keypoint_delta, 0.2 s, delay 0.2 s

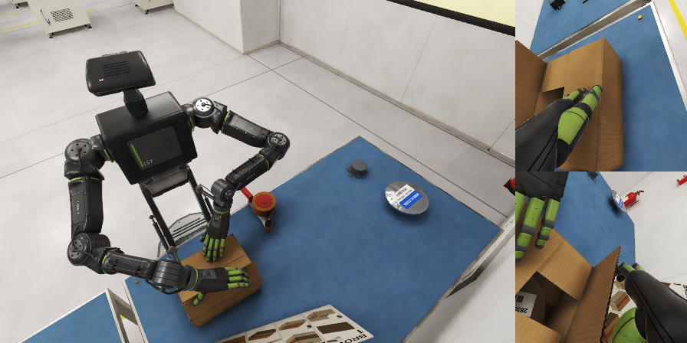R -142 881 277, 14 96 -24, 90 -2 44, 96, tips 12 -36 106, 21 130 107, 4 130 108, -13 131 104, -31 125 83. L -169 936 510, 16 97 18, 43 -23 87, 30, tips 55 -104 75, 27 -143 97, 4 -155 100, -18 -145 98, -40 -122 85. Base. Camera 1851, -2 75 66, 100 3 0

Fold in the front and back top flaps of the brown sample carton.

R488544519483505529483508530t505500500i500501499m500499500r500500500l500500501 L498513498499495504513493531t500500500i500499499m504520518r500500500l499499500 B500500500
